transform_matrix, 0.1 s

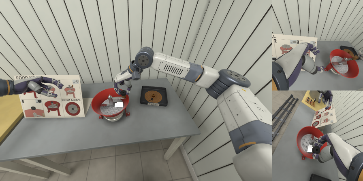R 528 8 1035, -1 0 -100, 31 95 0, 26, tips 15 25 124, 24 67 125, 6 67 125, -10 43 56, -22 42 51. L 540 330 1074, 3 -73 -69, -100 -8 3, 55, tips 15 -12 124, 23 -82 125, 6 -82 126, -10 -40 66, -21 -39 60. Base. Camera 133 -11 1398, 74 -9 -67, -13 -99 0
right matrix: -0.951 0.310 -0.005 0.528 0.310 0.951 -0.003 0.008 0.004 -0.004 -1.000 1.035; gripper: 0.026; thumb: 0.015 0.025 0.124; index: 0.024 0.067 0.125; middle: 0.006 0.067 0.125; ring: -0.010 0.043 0.056; little: -0.022 0.042 0.051
left matrix: 0.077 -0.996 0.035 0.540 -0.682 -0.078 -0.727 0.330 0.727 0.032 -0.685 1.074; gripper: 0.055; thumb: 0.015 -0.012 0.124; index: 0.023 -0.082 0.125; middle: 0.006 -0.082 0.126; ring: -0.010 -0.040 0.066; little: -0.021 -0.039 0.060
base: 0.000 0.000 0.000

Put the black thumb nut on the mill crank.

right matrix: -0.980 0.200 0.004 0.547 0.200 0.980 -0.004 0.058 -0.004 -0.003 -1.000 1.037; gripper: 0.012; thumb: 0.016 0.039 0.121; index: 0.023 0.059 0.124; middle: 0.005 0.060 0.123; ring: -0.011 0.042 0.056
left matrix: 0.077 -0.996 0.036 0.540 -0.681 -0.079 -0.728 0.330 0.728 0.031 -0.685 1.075
